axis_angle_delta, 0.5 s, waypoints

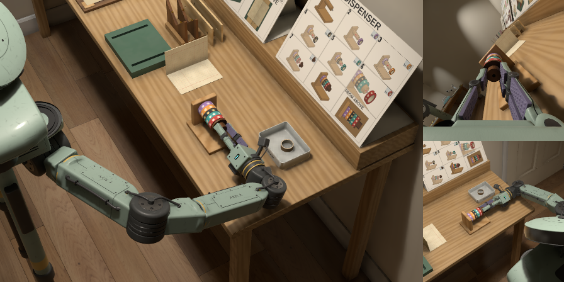R 699 -122 75, 4 100 0, 67 -3 -74, 25. Base. Camera -11 -1215 1571, 34 55 -76, 85 -53 -1

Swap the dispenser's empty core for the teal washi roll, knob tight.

position: 0.1 0.0 0.0; rotation: 0.09 1.00 0.02 3.3; gripper: 1.3
base: 0.0 0.0 0.0
